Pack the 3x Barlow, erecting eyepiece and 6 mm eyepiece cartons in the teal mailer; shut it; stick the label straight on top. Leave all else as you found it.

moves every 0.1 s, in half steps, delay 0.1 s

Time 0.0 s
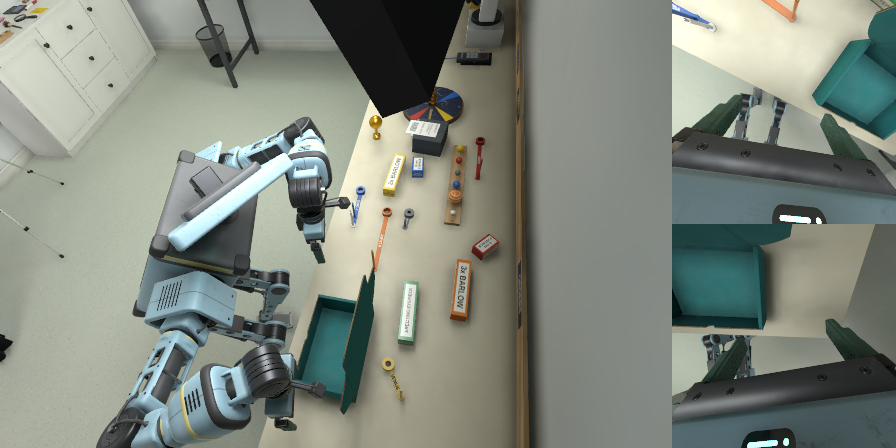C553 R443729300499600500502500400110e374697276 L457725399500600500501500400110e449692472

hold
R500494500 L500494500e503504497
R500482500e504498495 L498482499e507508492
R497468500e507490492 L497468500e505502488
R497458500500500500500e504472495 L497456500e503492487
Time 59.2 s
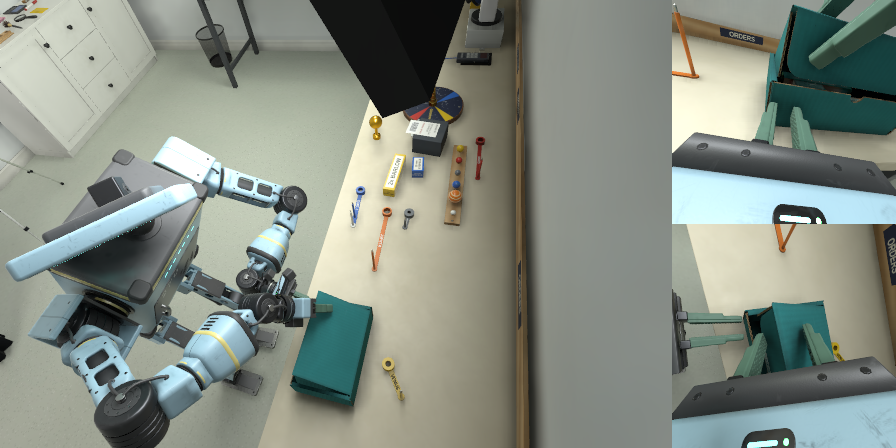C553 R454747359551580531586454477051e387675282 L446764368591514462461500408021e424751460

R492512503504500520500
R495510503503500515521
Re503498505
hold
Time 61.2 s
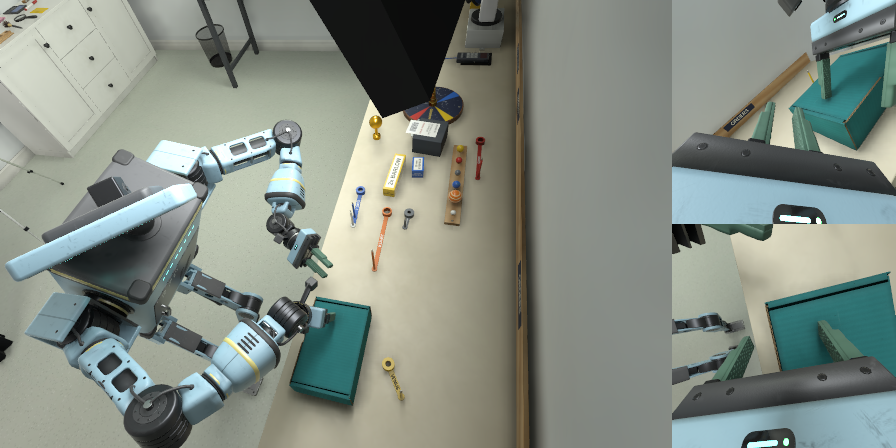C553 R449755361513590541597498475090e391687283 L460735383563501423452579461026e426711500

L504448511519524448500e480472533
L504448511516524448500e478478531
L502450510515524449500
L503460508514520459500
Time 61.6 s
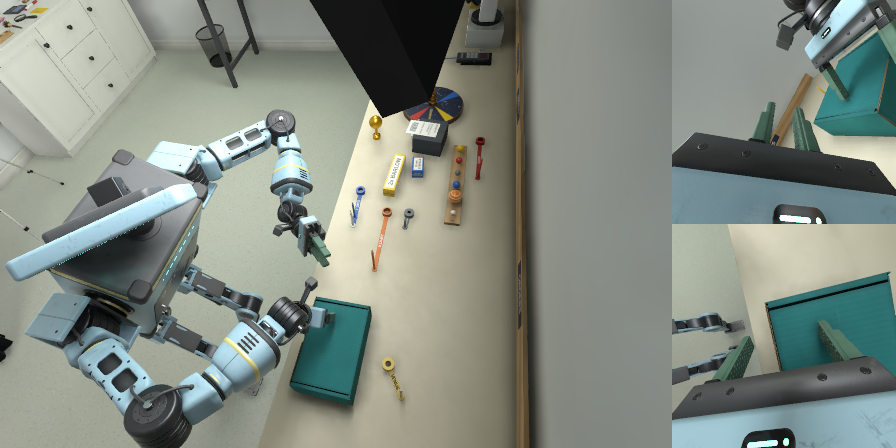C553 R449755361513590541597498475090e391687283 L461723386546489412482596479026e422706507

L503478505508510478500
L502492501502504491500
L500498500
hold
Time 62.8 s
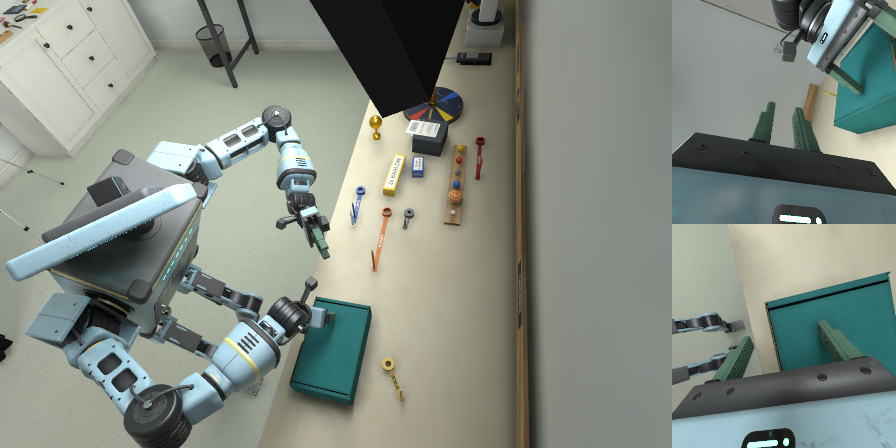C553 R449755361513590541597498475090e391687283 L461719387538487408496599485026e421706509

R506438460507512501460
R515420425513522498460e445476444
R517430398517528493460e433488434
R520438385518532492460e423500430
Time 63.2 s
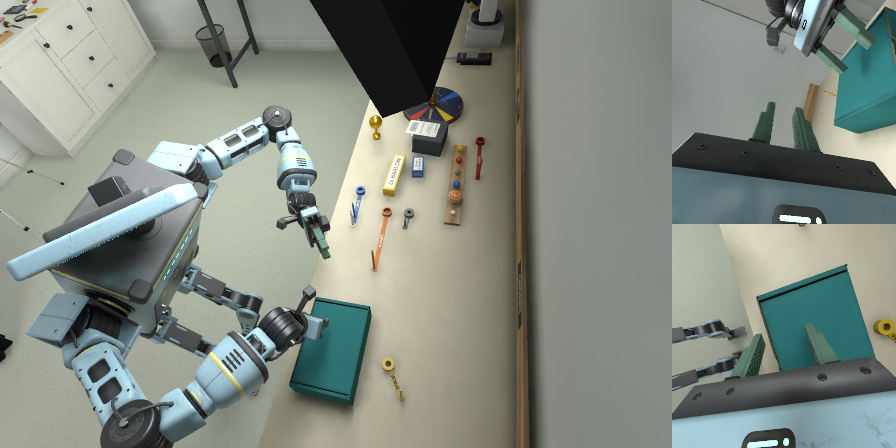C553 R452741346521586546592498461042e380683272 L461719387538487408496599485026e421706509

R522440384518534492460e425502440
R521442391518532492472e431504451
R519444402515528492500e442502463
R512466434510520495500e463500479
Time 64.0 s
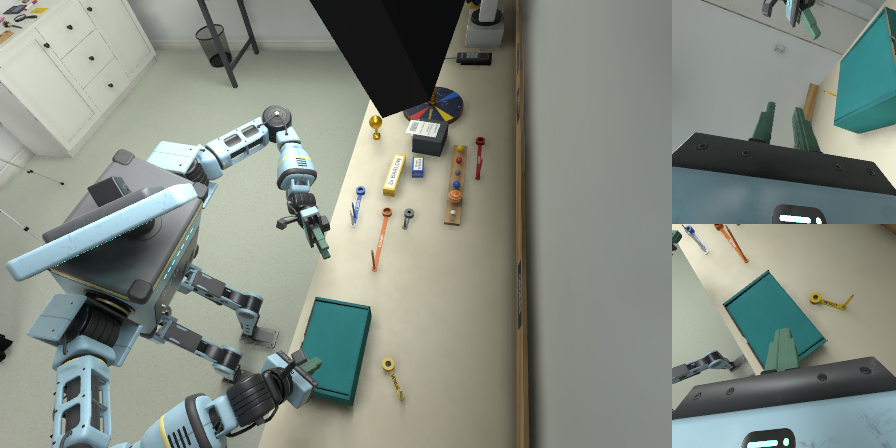C553 R457727318541576550577500436000e363684260 L461719386538487408496599485026e421706509

hold
B500501500
B500503500
B501505500
B501507500
B501509500
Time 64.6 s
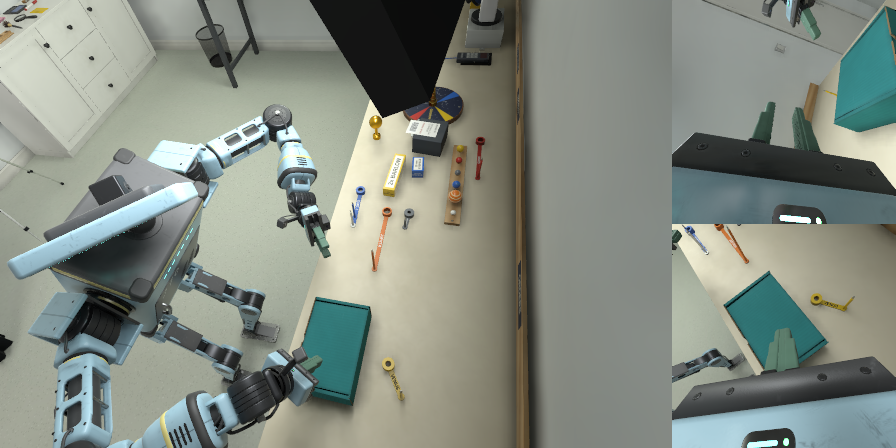C553 R458727320541577550577500436000e364684262 L462719388538487408496599485026e421706511

B501511500
B502512500
R500500500 B502514500
B502516500
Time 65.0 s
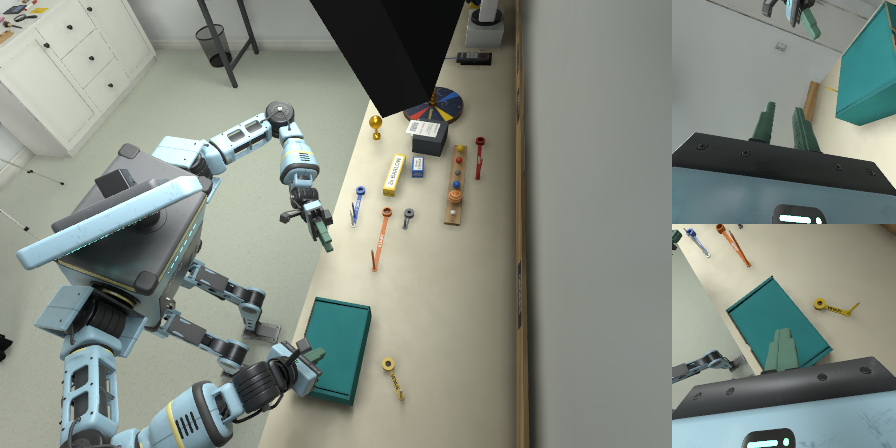C553 R460727325541577550577500436000e366684267 L464719393538487408496599485026e423706516

B502518500
B503520501
B503521501
B503523500
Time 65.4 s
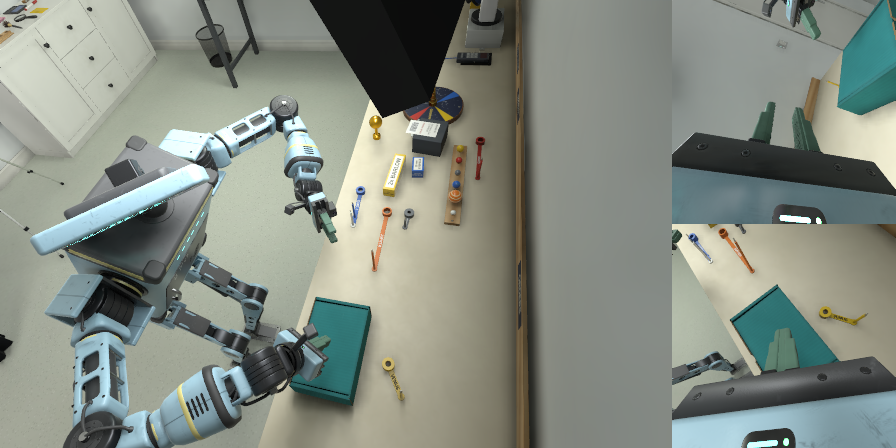C553 R463727333541577550577500436000e370684275 L467719401538487408496599485026e427706524

B503525500
B504526500
B504527500
B504529500
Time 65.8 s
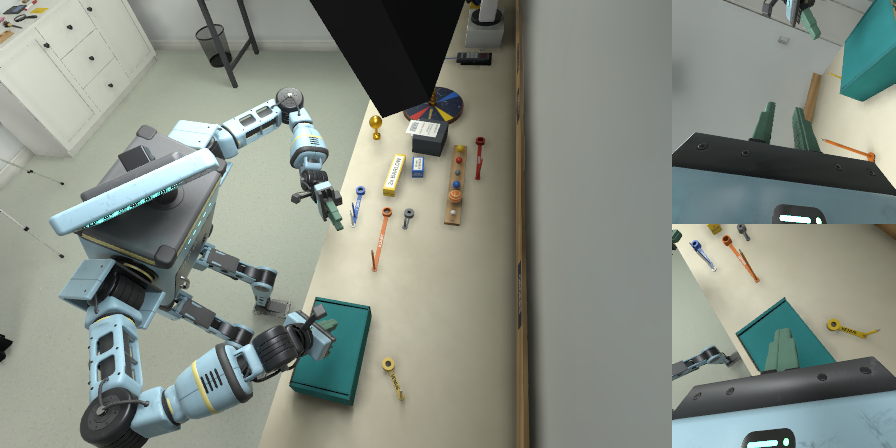C553 R468727345541577550577500436000e374684285 L472719413538488408496599485026e431706534

B504531500
B504532500
B504533501
B504534501
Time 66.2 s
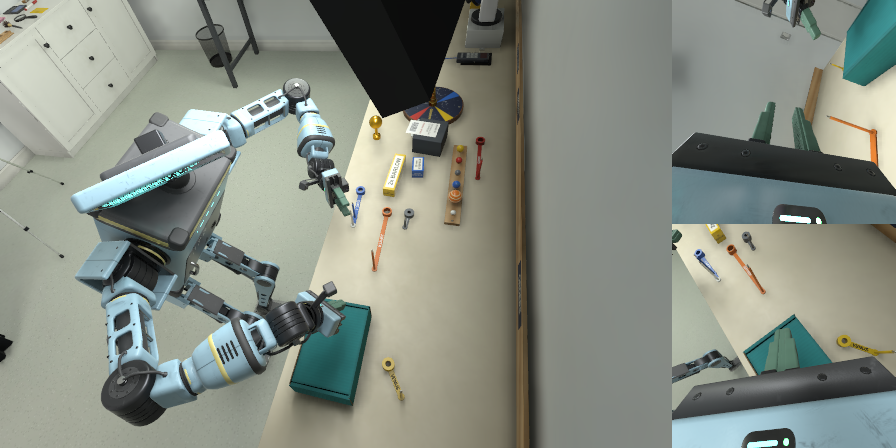C553 R473727357541577550577500437000e379684298 L477719425538487408496599485026e436706547

B504535500
B505536500
B505536500
B505537501
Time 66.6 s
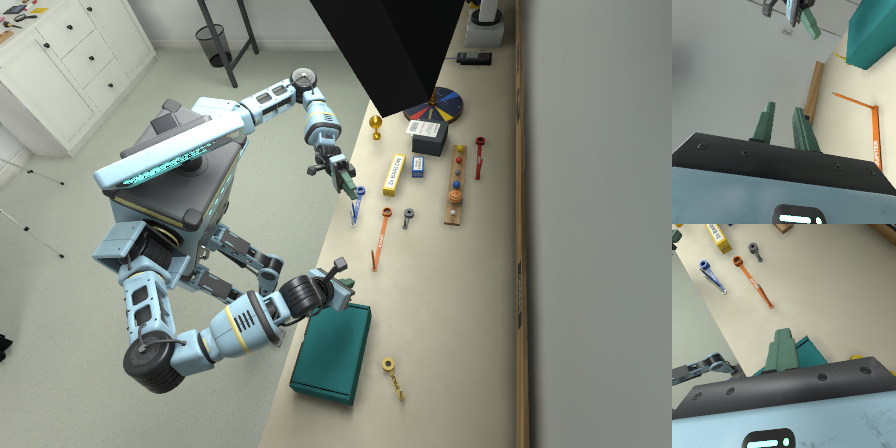C553 R479727372541577550577500437000e385684313 L483719440538487408496599485026e442706562

B505538501
B505539500
B505540500
B505540500
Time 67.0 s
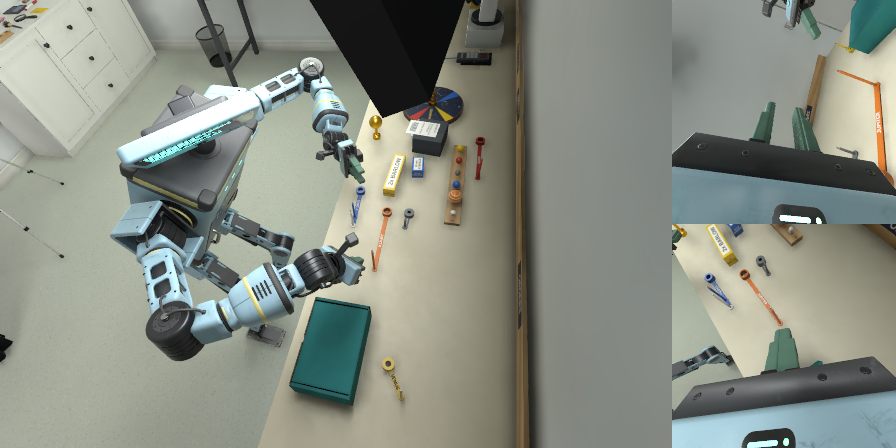C553 R486727390541577550577500437000e392684329 L490719458538487409496599485026e448706578

B505540500
B506540500
B506541501
B505541501
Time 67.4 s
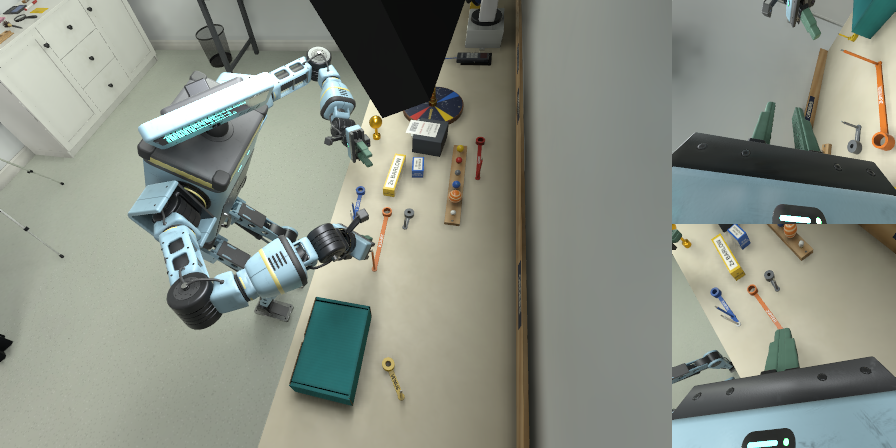C553 R492727404541577550577500437000e399684345 L496719472538488409496599485026e455706595

B505540500
B505540500
B505540500
B505540501
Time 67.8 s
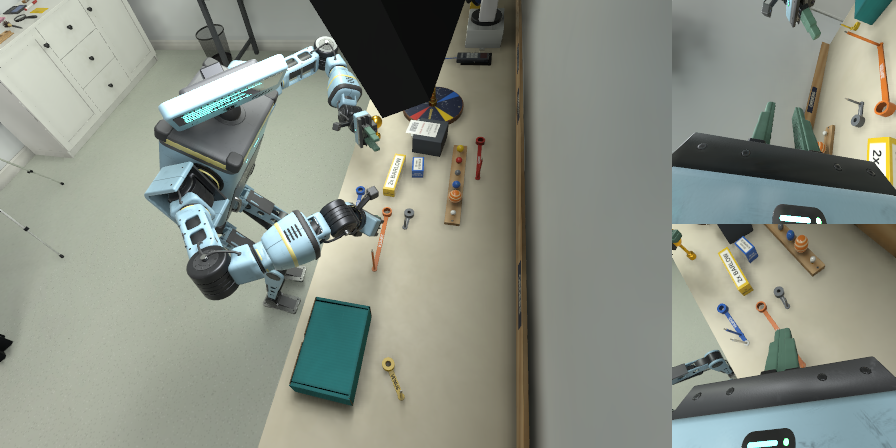C553 R500727423541577550578500437000e406684362 L504719491538487409496599485026e462706611

B505540501
B505539500
B505538500
B505537500
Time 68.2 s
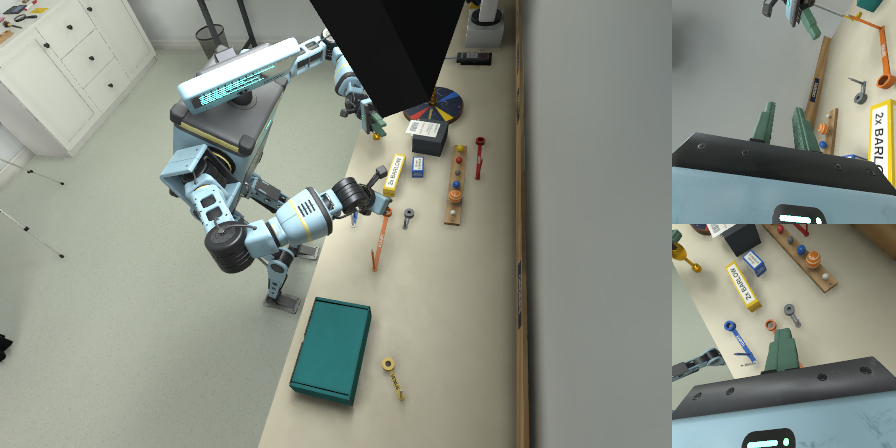C553 R506727437541577550578500437000e412684378 L509719505539487409496599485026e468706627

B505537501
B505536500
B505535500
B505534500
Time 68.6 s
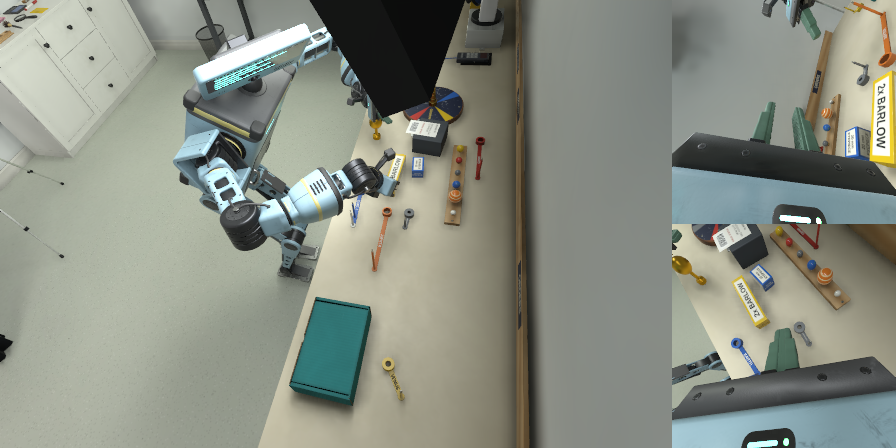C553 R512727452541577550578500437000e419684393 L516719520539487409496599485026e474706642

B504533501
B504531501
B504530500
B504529500
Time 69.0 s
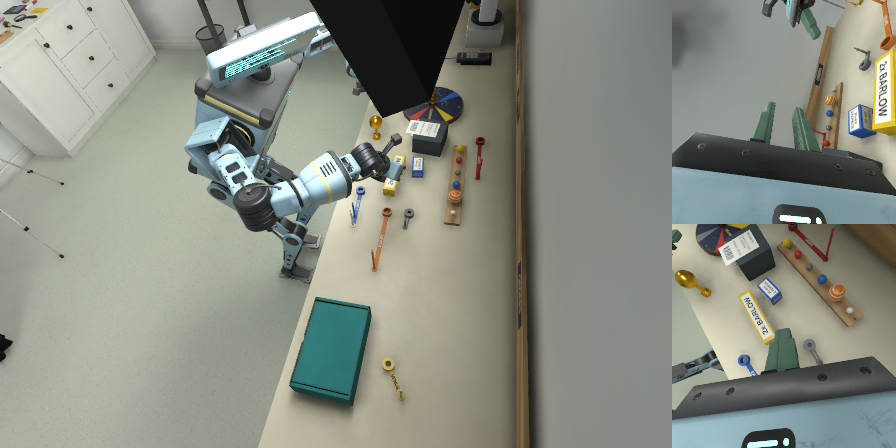C553 R518727467540577550578500437000e424684406 L521719535539487409496599485026e479706655

B503527500
B503526500
B503524500
B503523500
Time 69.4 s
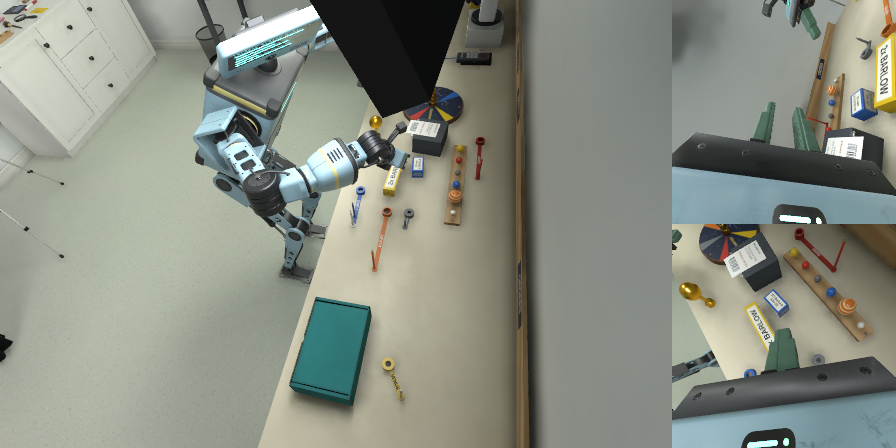C553 R522727477540577550578500437000e428684417 L525719545539487409496599485026e483706666

B503521500
B503520500
B502518501
B502516501
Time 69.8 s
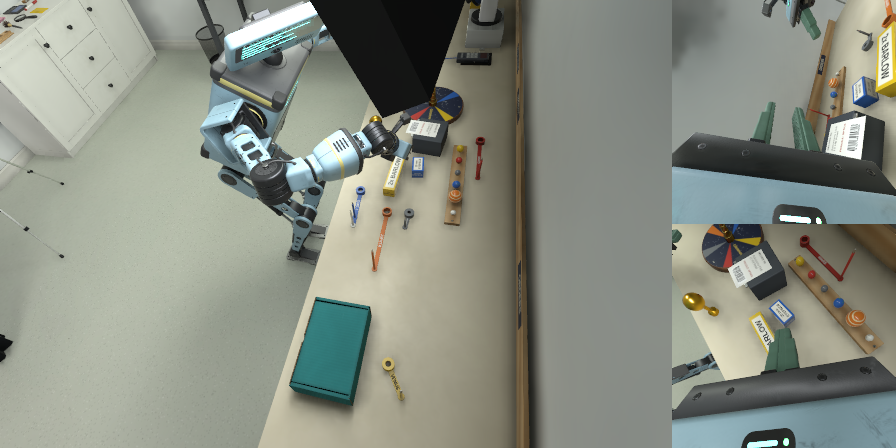C553 R525727484540577550578500437000e432684425 L528719553539487409496599485026e487706674

B502514500
B502512500
B501510500
B501508500
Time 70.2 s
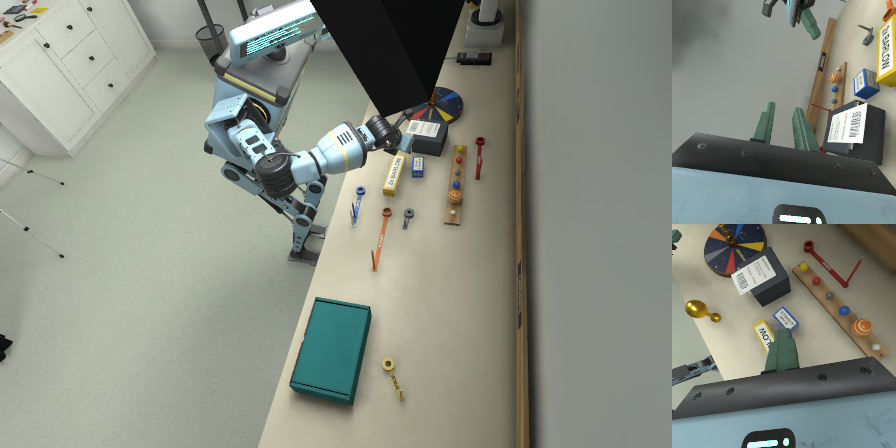C553 R527727489540577550578500437000e434684430 L531719558539487409496599485026e489706680

B501506500
B501505500
hold
hold
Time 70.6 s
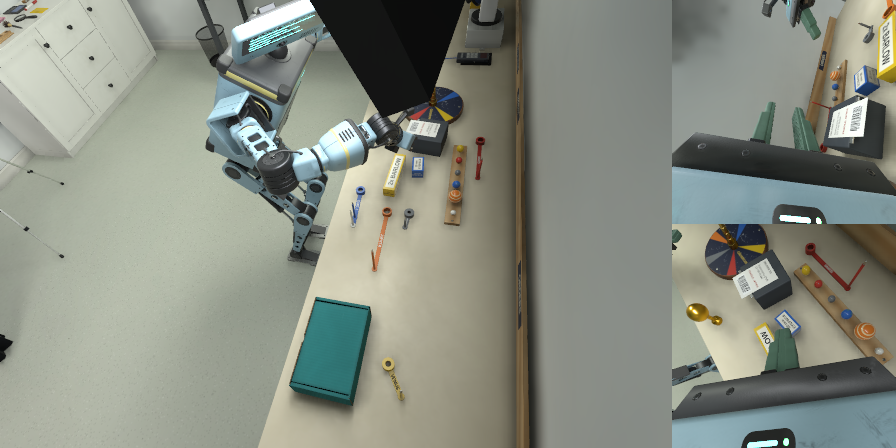C553 R528727492540577550578500437000e435684432 L531719560539487409496599485026e489706682

hold
L494548492512498505507
L491596486523494510500e516504482
L489616485526494512500e523504470
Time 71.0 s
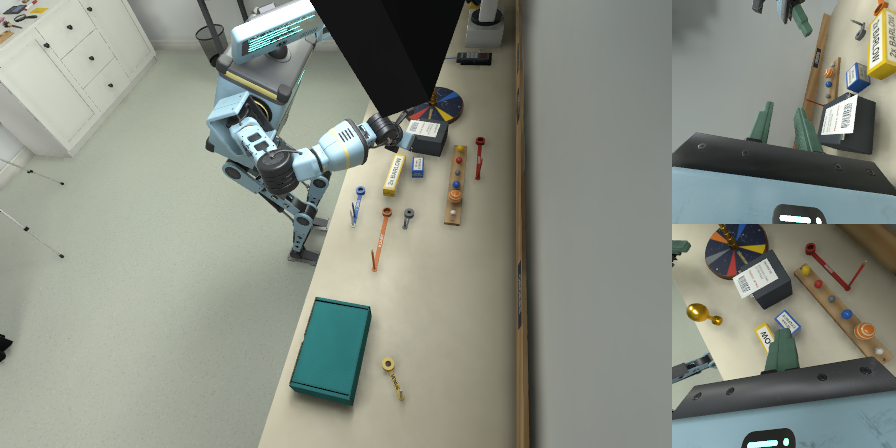C553 R528727491540577550578500437000e435684432 L530730558541497409493599493033e491707680

L492610482525494511500e529500464
L500592476518496507500
L508570470
L516546463
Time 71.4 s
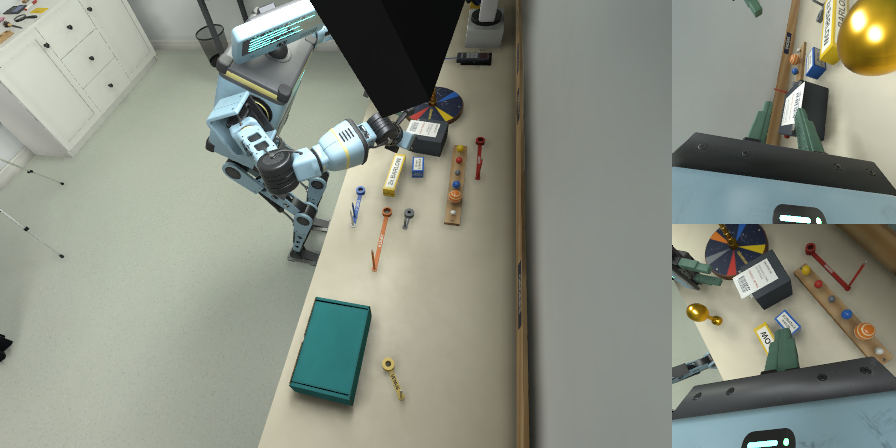C553 R528727491540577550578500437000e435684432 L530750553543510410487599505033e497710671

L520524459
L522510456
L520506459
L513502476
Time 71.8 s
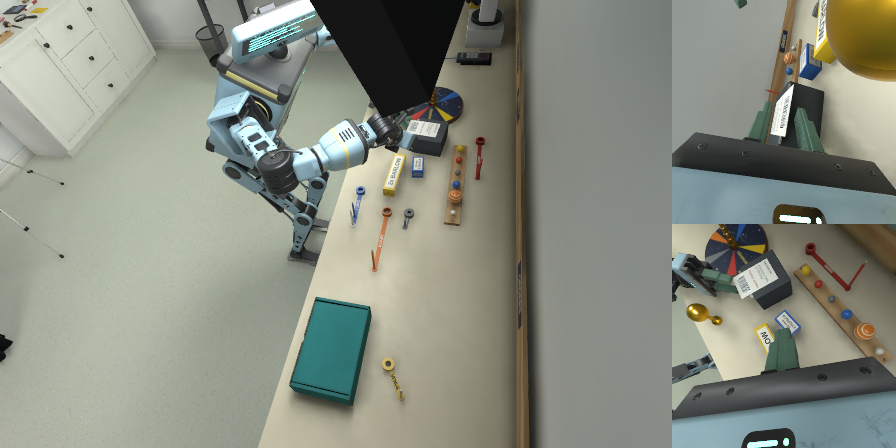C553 R528727491540577550578500437000e435684432 L534753544543510410487599505033e501714662

L504500493
hold
L500498500500500500468
hold
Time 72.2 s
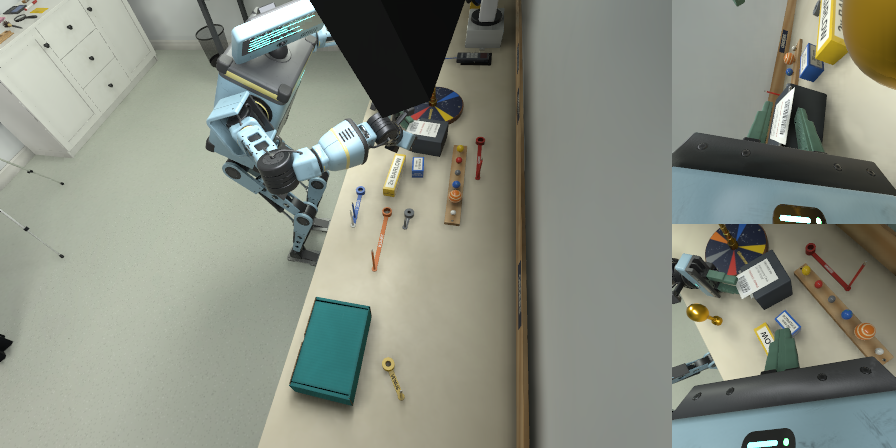C553 R528727491540577550578500437000e435684432 L535753543543510410487599505032e502714661

hold
hold
hold
hold
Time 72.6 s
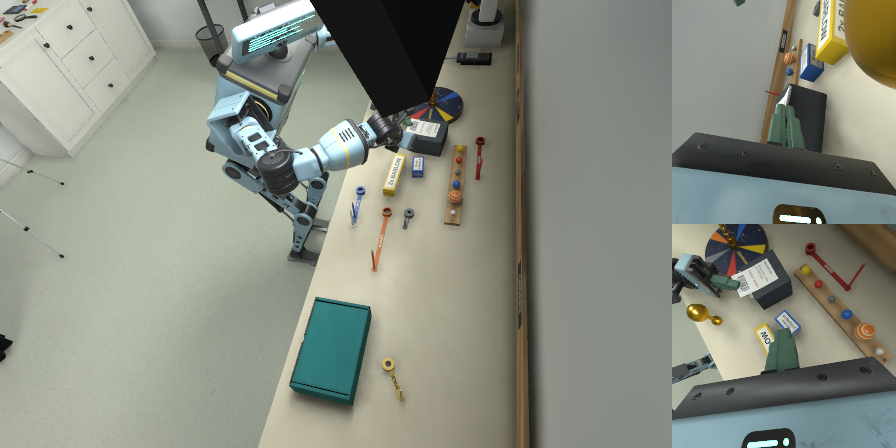C553 R528727491540577550578500437000e435684432 L535753543543510410487599505000e502714661

hold
hold
L500478500e504476498
L500452503
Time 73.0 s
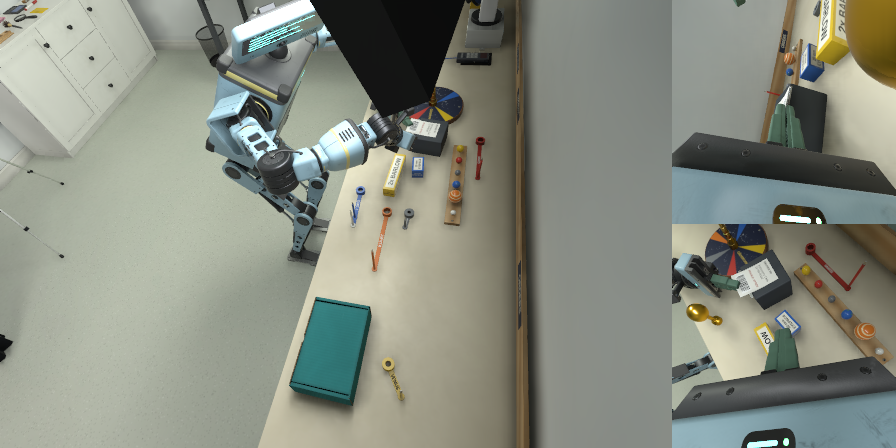C553 R528727491540577550578500437000e435684432 L535751543543510410487599505000e502712661

L496428507493500496500
L493412515485500493500
L491398516479500490500e485478532
L491394508479498490500e491474519
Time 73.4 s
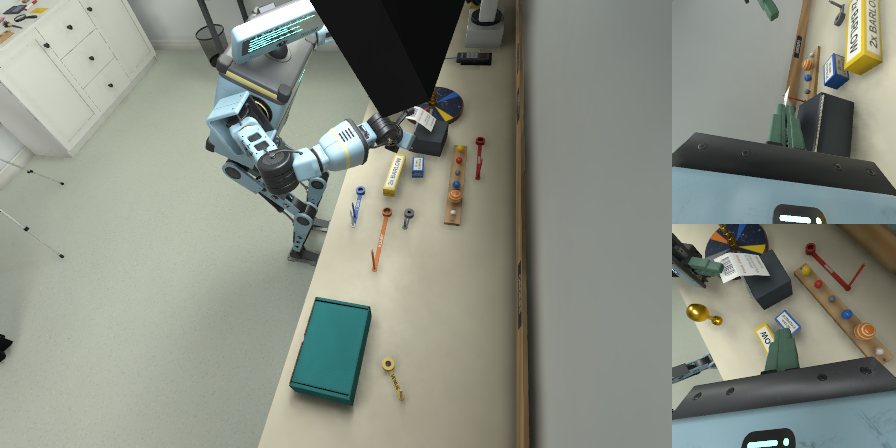C553 R528727491540577550578500437000e435684432 L534730546544497410493600494000e500706667

L481412476487496494500e510462485
L469436438497492500500
L461470408508488507500
L459498395516486509500e542442369
